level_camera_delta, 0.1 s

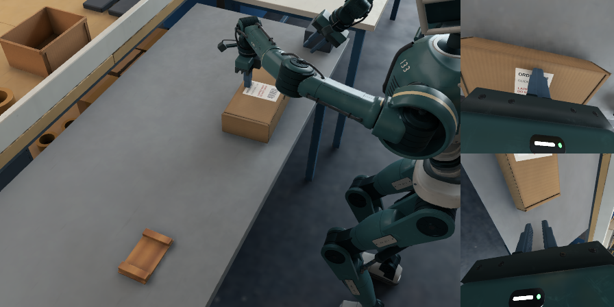R 258 871 1334, -54 81 23, -74 -58 32, 20. L 51 958 1251, 0 100 0, 40 0 92, 0. Base. Camera 1046, -1 72 70, 100 1 0

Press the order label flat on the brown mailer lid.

R500500500500500500500 L500504500 B500500500
